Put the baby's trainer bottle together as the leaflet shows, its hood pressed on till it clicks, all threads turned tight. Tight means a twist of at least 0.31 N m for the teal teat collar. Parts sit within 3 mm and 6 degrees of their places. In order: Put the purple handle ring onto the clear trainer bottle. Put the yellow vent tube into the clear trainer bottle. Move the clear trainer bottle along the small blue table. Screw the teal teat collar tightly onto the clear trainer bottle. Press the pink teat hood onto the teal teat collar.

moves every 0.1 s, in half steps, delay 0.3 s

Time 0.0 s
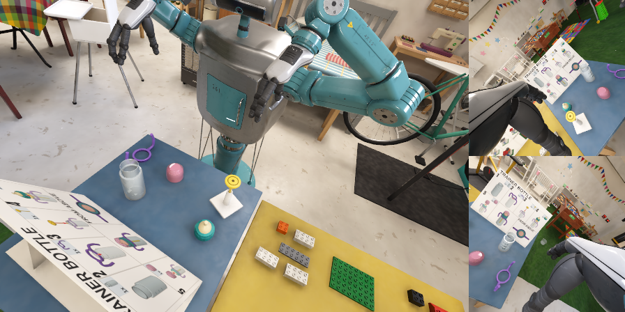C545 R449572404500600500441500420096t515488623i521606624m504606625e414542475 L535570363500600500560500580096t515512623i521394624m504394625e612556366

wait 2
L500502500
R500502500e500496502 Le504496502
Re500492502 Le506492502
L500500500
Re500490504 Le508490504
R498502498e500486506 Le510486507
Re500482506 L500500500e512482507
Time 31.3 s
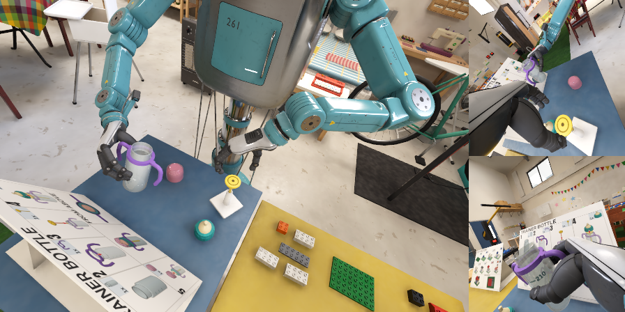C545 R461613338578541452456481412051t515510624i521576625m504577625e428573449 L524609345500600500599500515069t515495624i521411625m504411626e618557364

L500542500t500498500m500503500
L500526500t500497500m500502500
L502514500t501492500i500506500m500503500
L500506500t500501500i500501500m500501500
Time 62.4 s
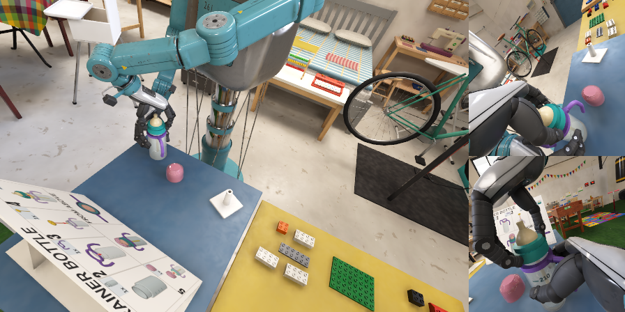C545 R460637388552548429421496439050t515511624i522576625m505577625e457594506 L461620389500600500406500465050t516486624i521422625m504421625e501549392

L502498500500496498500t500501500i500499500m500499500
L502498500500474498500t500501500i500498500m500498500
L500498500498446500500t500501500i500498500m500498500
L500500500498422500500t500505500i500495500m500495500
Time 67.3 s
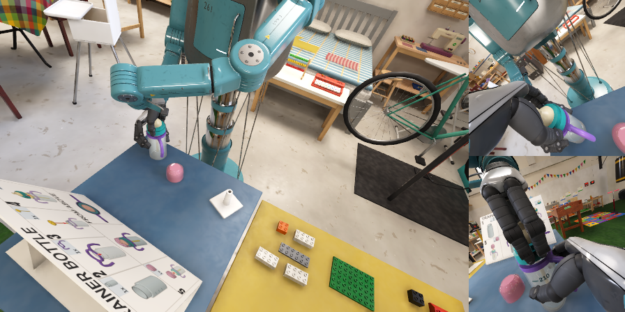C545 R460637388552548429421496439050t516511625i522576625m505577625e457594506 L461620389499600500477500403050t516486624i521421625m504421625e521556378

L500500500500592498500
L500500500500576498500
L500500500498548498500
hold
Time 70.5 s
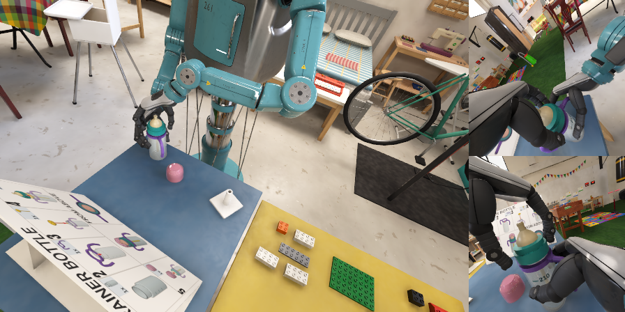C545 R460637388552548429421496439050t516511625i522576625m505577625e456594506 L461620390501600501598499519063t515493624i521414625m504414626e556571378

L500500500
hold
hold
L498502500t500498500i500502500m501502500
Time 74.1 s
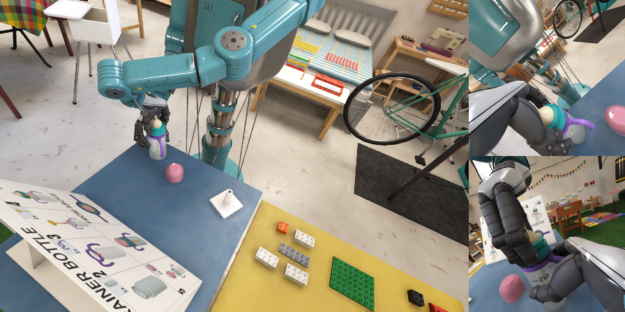C545 R460637388552548429421496439050t516511625i522576625m505577625e457594506 L461621388500600500456500410050t515486624i521421625m504420625e511553384

hold
Lt497464490i500524495m501512497
hold
hold
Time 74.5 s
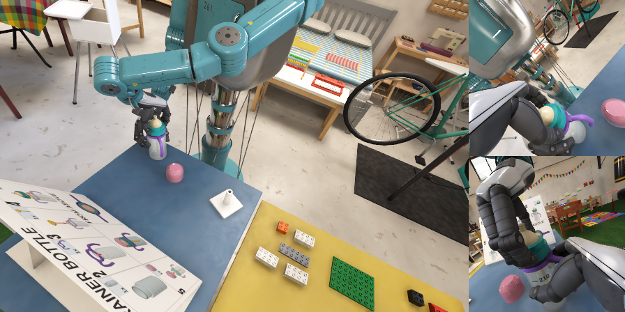C545 R460637388552548429420497440050t515511625i522576625m505577625e457594506 L461621389500600499446499416050t517486624i520421625m504421625e508552386

hold
L500500498500512500500
L500500500500522500500
L500500500500526498500
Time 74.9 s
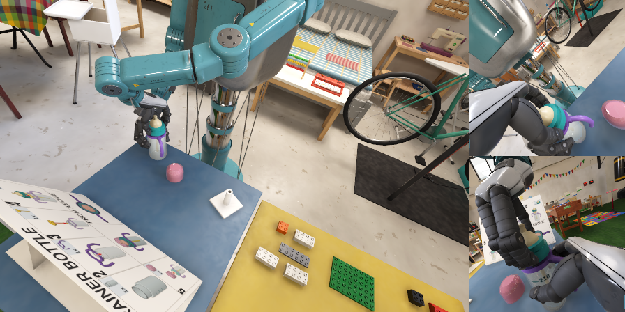C545 R460637388552548429420497440050t515511625i522576625m505577625e457594506 L461621389500600499446499416050t517486624i521421625m504421625e509552386

L500500500500524498500t496465490i500524495m501513497
L500500498500516500500
hold
hold
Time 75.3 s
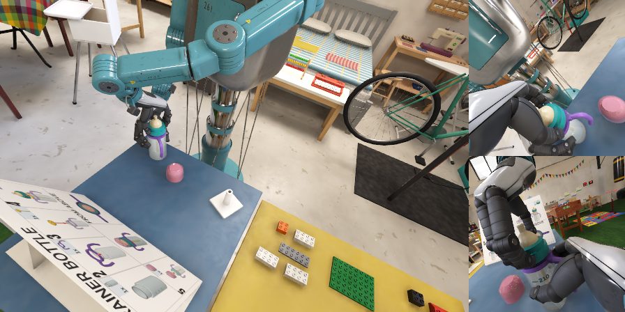C545 R460637388552548429420497440050t515511625i521576625m505577625e458594506 L461621389500600499435499424050t518485624i520421625m504421625e506551388

Lt494465490
Lt497473494i501519497m501510498
Lt498491499i500506500m500503500
Lt500501500i500499500m500499500
Lt499501500m500499500
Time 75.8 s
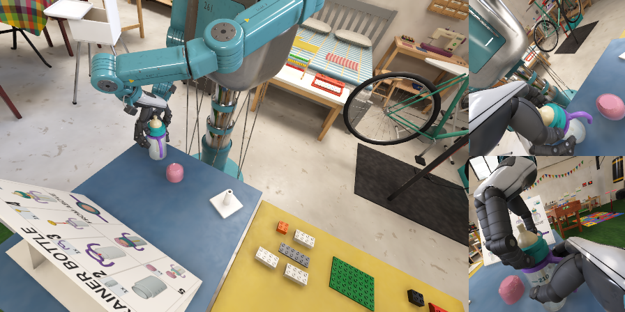C545 R460637388551548428420496440050t516511625i521576625m505577625e458594506 L461621388500600499433499426050t518485624i520421625m504421625e505551389

Lt498502500i500499500m500498500
L500500500t498502500i500499500m500498500
L500496500t498507500i500496500m501495500
L500482500t498510500i501489500m501490500
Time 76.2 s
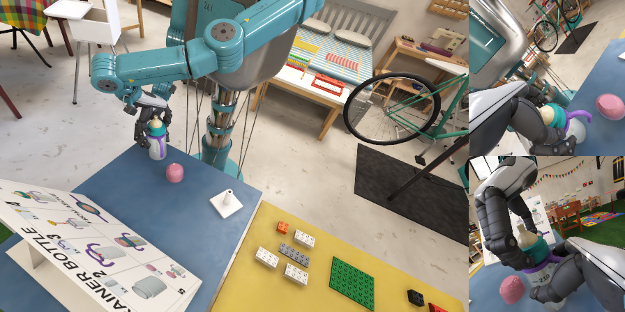C545 R460637388551548429420496440050t515511625i521576625m505577625e458594506 L461621388500600499432499427053t520487624i520418626m503419625e505551389

L500468500t498508500i501489500e509484478
Rt498537491 L500452500502498500500t498504500i501495500m500496500
L500440498500496500500t498501500i500502500
L500442498500484504500
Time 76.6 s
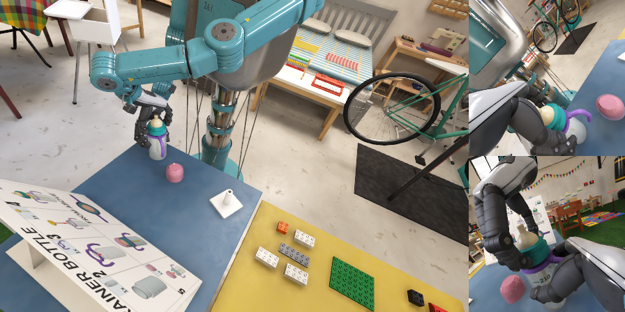C545 R460637388552547429421496439050t514511625i522576625m505577625e457594506 L461619388500600499432499427066t518494624i520412626m504413626e506551388

L500450496500472506500e538480458
R498504500 L504462496502458508500e551480453
L504470496501448512500
Rt499537492 L504474496501442512500
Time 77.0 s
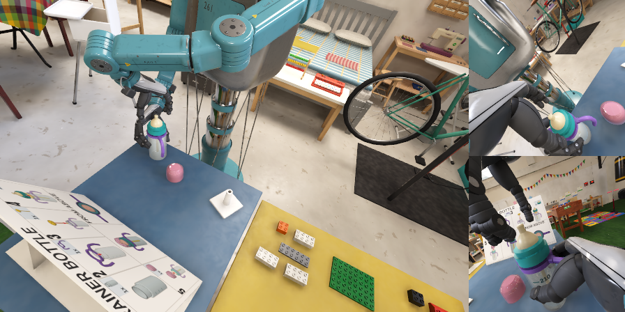C545 R460637388552547429421496439050t514511625i522576625m505577625e457594506 L461608388498600499435498424074t516498624i521409626m504409626e510546381

L504476496501440512500
L502480494501438510500
L500486494502438508500
L500490494504440504500
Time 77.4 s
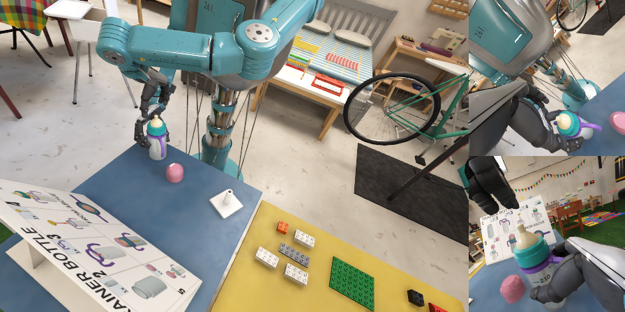C545 R460637388552547429421496439050t514511625i522576625m505577625e457594506 L461600387491600497467494406073t515498624i521409626m504409626e523544371

Rt500537491 L500492494506440502500
L498494492508438502500
L498494492508438502500
L500496492506440502500
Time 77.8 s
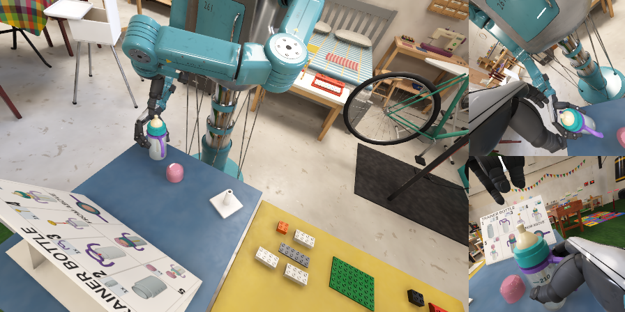C545 R460637388552547429421496439051t514511625i522576625m505577625e457594506 L461597386488599493512494401073t515498624i521409626m504409626e537546366

L501498490506440502500
L501502484506440502500
L505508474506438502500
L508516464506438504500
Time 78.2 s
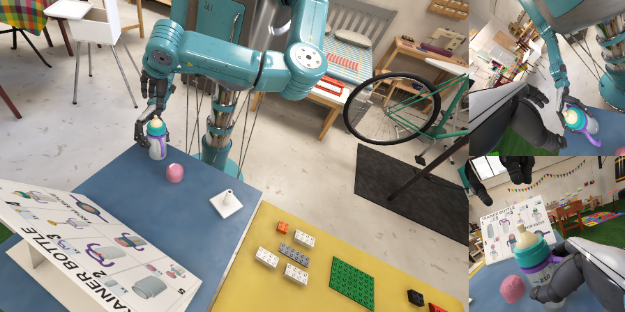C545 R460637388552547429421496439050t515511625i522576625m505577625e457594506 L461595385490599492550499414073t515498624i521409626m504409626e547548365

L510522457506440506500
L513524453504440506500
L515526455504438504500
L516532461504438504500
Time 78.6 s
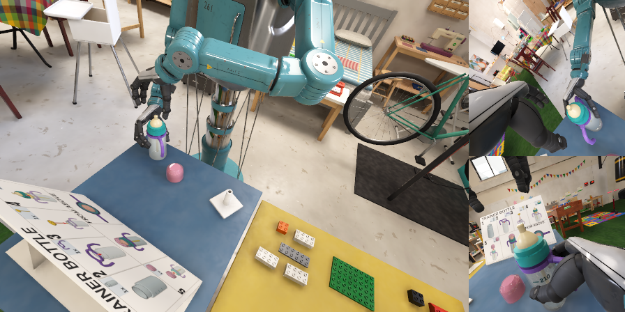C545 R460637388552547429421496439050t515511625i522576625m505577625e457594506 L462596380491599492583503445073t515497624i521409626m504409626e557550364

L518540469506438502500
L523550481506438500500
Rt501537492 L527558491506440498500
L528562498506440496500
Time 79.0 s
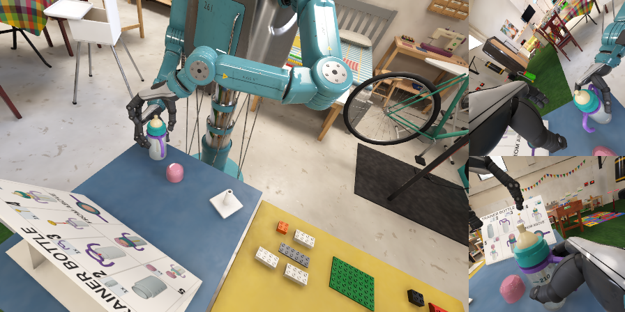C545 R460637388552547429421496439050t515511625i522576625m505577625e457594506 L465603370492599491599508493073t515497624i521409626m504409626e565554367

L530564498508438496500e502546532
L530564500508438496500
L528562500506442496500
L524552499506450496500
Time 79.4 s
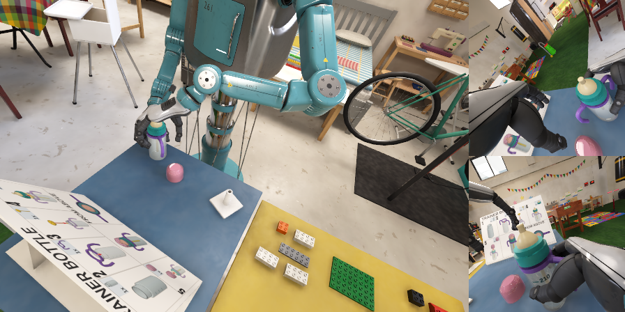C545 R460637388552548429421496439050t515511625i522576625m505577625e457594506 L471614367496600494593506537073t515497624i521409626m504409626e568563373

L518540499504462498500
L512524499502476498500
L506512500
L500504500500496500500
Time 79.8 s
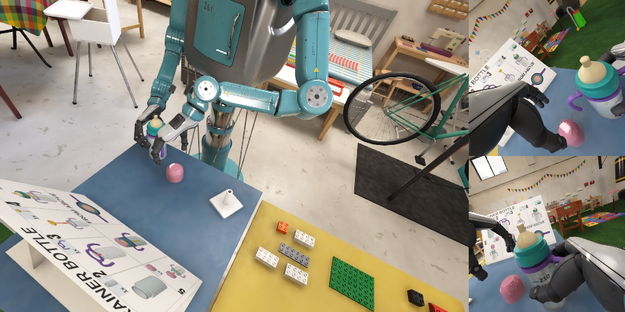C545 R460637388552548429421496439050t516511625i522576625m505577625e457594506 L477627367500600499569501572073t515497624i521409626m504409626e568572380

hold
hold
hold
L500508500500502500500t500496500i500503500m500504500
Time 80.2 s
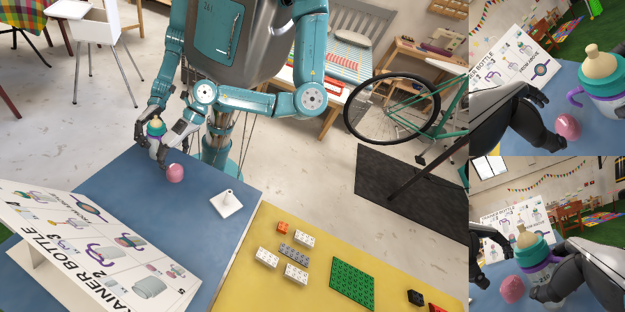C545 R460637388552548429421496439050t516511625i522576625m505577625e457594506 L479630367500600500561500580073t515497624i521409626m504409626e567575383

L502520500
L502544502t500496500i500501500m500501500
L500564502t500486500i500508500m500504499
L500566502t500497500i500501500m500501500
L500556502t500503500
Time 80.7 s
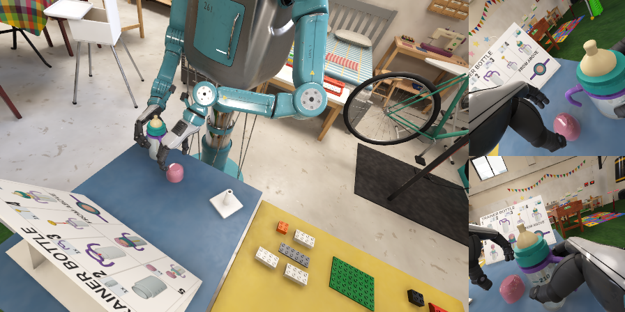C545 R460637388552548429421496439050t516511625i522576625m505577625e457594506 L479632367500600500561500579070t515496624i521411626m504411626e567575383

L500536500e492506508
L500520500m500499500e496500502
hold
L500502500
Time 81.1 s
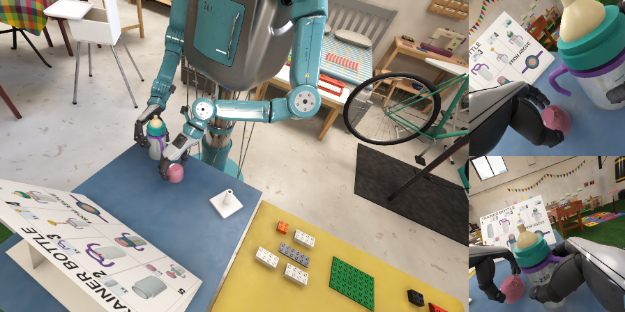C545 R460637388552548429421496439050t516511625i522576625m505577625e457594506 L479645367500600500561499579061t515490625i521414626m504413625e565579388

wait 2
Lt500495500i500503500m500505500
hold
Li500504500m500505500
Lt500496500i500504500m500505500
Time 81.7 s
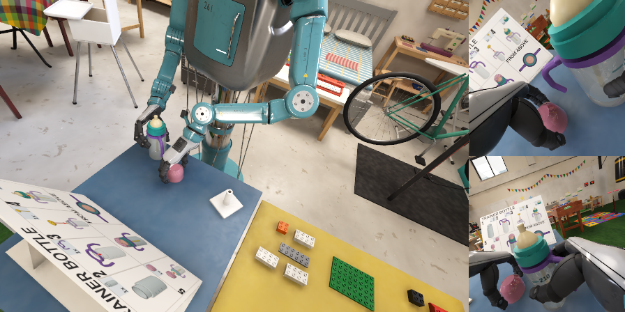C545 R460637388552548429421496439050t516511625i522576625m505577625e457594506 L479648367500600500561500579065t515493625i521413626m504412625e564579388

Lt500496500i500504500m500505500
L498500500i500504500m500505500
Lt500501500i500505500m500500499
Lt500494499i500504499m500502499
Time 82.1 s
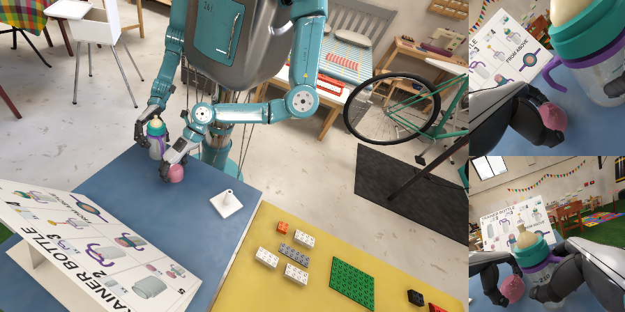C545 R460637388552548429421496439050t516511625i522576625m505577625e457594506 L479648367500600500561500579056t515489625i521416626m504418626e565579388

L500496500t501479497i500511498m500507498
L500490500t502466493i500518497m500511498
Rt501537491m500486497 L500476498t502464491i499521496m501512497
L502460498498500500500t502464490i499523495m501515497
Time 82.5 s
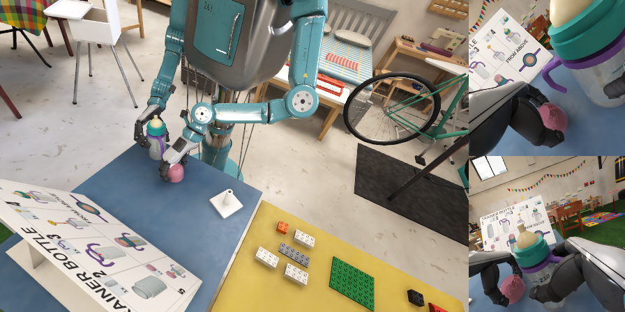C545 R460637388552548429421496439050t516511625i522576625m505577625e457594506 L479648367500600500561500579053t515489624i521421626m504420625e564579388

L506442494496500504500i499524495
L511428489494504508500t503465490
L515416481489510509500
L513408479487516509500e544456466
